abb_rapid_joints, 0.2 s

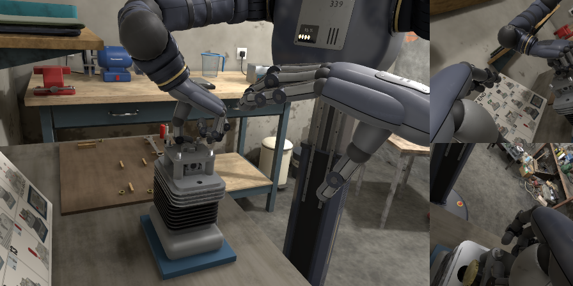R joints 77 23 -86 79 116 -89 -93, 467 -45 1053, 0 0 -100, -84 54 0, 14, tips 17 26 107, 18 67 108, 6 44 72, -10 40 63, -21 38 57. L joints 52 36 -27 64 120 -87 -74, 594 196 1166, 3 -65 -76, -4 76 -65, 96, tips 15 12 123, 21 -106 124, 4 -107 125, -13 -107 121, -28 -103 103. Torso joints 834. Base. Camera 895 335 1286, -72 -58 -36, -65 76 7
T_ROB_R: MoveAbsJ [77.4,22.9,-85.7,79.2,115.8,-88.6,-92.9], vmax, fine, tool0;
T_ROB_R: g_MoveTo 13.8;
T_ROB_R: Set_thumb [17.5,26.3,107.0];
T_ROB_R: Set_index [17.7,66.5,108.1];
T_ROB_R: Set_middle [6.2,43.7,72.3];
T_ROB_R: Set_ring [-10.0,40.5,63.3];
T_ROB_R: Set_little [-21.0,38.1,56.8];
T_ROB_L: MoveAbsJ [51.8,35.6,-26.5,63.9,120.2,-86.9,-73.5], vmax, fine, tool0;
T_ROB_L: g_MoveTo 96.0;
T_ROB_L: Set_thumb [15.3,12.4,122.9];
T_ROB_L: Set_index [21.3,-105.8,124.2];
T_ROB_L: Set_middle [4.4,-106.6,125.0];
T_ROB_L: Set_ring [-12.6,-106.9,121.5];
T_ROB_L: Set_little [-27.9,-103.0,103.0];
Set_torso [833.5];
Set_base [0.0,0.0,0.0];

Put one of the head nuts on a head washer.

T_ROB_R: MoveAbsJ [77.4,22.9,-85.7,79.1,115.8,-88.6,-92.9], vmax, fine, tool0;
T_ROB_R: g_MoveTo 12.2;
T_ROB_R: Set_thumb [17.5,27.9,106.7];
T_ROB_R: Set_index [17.6,66.6,108.0];
T_ROB_R: Set_middle [6.2,43.8,73.9];
T_ROB_R: Set_ring [-9.9,40.5,66.4];
T_ROB_R: Set_little [-21.3,39.1,58.8];
T_ROB_L: Set_thumb [15.8,11.6,123.5];
T_ROB_L: Set_index [21.3,-106.0,124.3];
T_ROB_L: Set_middle [3.9,-106.0,125.4];
T_ROB_L: Set_little [-28.1,-104.7,102.5];
